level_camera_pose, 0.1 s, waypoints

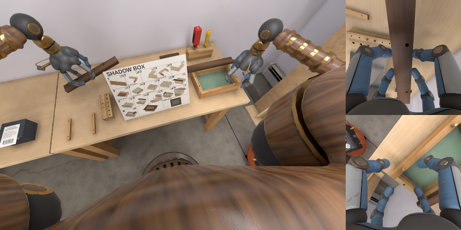R 391 615 528, 0 100 0, -27 0 96, 95, tips 0 -58 179, 57 0 179, 0 57 179, -57 0 179. L -493 576 510, 13 99 7, -97 11 24, 63, tips 0 40 178, 44 -2 178, 3 -42 178, -40 2 178. Base. Camera 743, 0 91 42, 100 0 0
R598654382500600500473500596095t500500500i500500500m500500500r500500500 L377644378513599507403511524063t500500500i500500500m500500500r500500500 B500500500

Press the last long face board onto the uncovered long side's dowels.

R596645381499600500473500596097t500499500i501500500m500501500r499500500 L390625370521597509405518525048t500489496i483512494m490516494r514489495
